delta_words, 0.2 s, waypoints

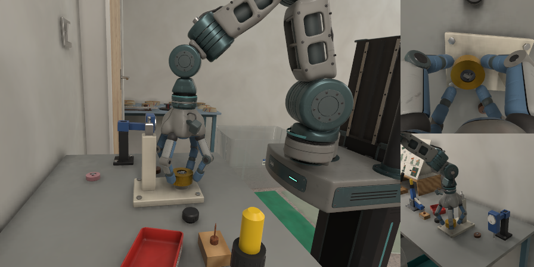R -32 242 567, 0 100 0, -89 0 46, 60, tips 0 -43 158, 43 0 157, 0 36 156, -42 0 158. Base. Camera 297, 2 25 97, 100 -6 0

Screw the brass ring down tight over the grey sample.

R right 2 near 7 ccw 9 open 5t500500500i495500499m500505501r501500500
